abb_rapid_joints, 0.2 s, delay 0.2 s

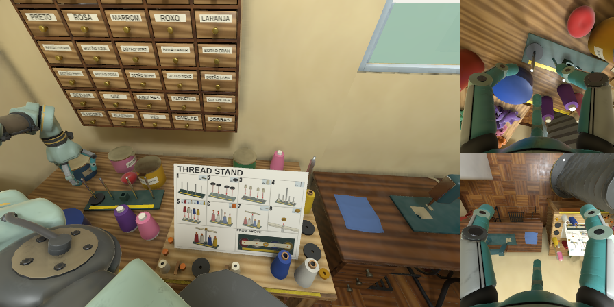R joints 155 56 -114 102 -110 149 76, 336 -337 1405, 0 0 -100, 0 100 0, 142, tips 0 -82 147, 71 41 147, -71 41 147. L joints 60 101 -86 60 -97 84 -72, 185 788 1017, 0 1 -100, 100 -9 0, 70, tips 0 43 146, 37 -22 146, -37 -22 147. Torso joints 489. Base. Camera 93 50 1534, 63 43 -65, 57 -82 0
T_ROB_R: MoveAbsJ [154.9,55.9,-114.3,101.9,-110.3,149.3,75.7], vmax, fine, tool0;
T_ROB_R: g_MoveTo 142.1;
T_ROB_R: Set_thumb [0.0,-81.8,146.7];
T_ROB_R: Set_index [70.7,40.8,146.7];
T_ROB_R: Set_middle [-70.7,40.8,146.7];
T_ROB_L: MoveAbsJ [60.1,100.6,-85.6,60.1,-97.0,84.2,-72.5], vmax, fine, tool0;
T_ROB_L: g_MoveTo 70.1;
T_ROB_L: Set_thumb [0.0,43.2,146.3];
T_ROB_L: Set_index [37.3,-21.5,146.2];
T_ROB_L: Set_middle [-37.1,-21.8,146.9];
Set_torso [488.8];
Set_base [0.0,0.0,0.0];

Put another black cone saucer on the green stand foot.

T_ROB_R: MoveAbsJ [154.6,56.0,-114.0,102.2,-110.2,149.0,76.1], vmax, fine, tool0;
T_ROB_R: Set_middle [-70.7,40.8,146.8];
T_ROB_L: MoveAbsJ [60.5,109.1,-75.2,88.2,-108.2,92.2,-62.0], vmax, fine, tool0;
T_ROB_L: g_MoveTo 70.3;
T_ROB_L: Set_index [37.8,-21.5,146.2];
T_ROB_L: Set_middle [-37.1,-21.7,147.0];
Set_torso [490.4];
Set_base [-0.1,0.1,0.0];
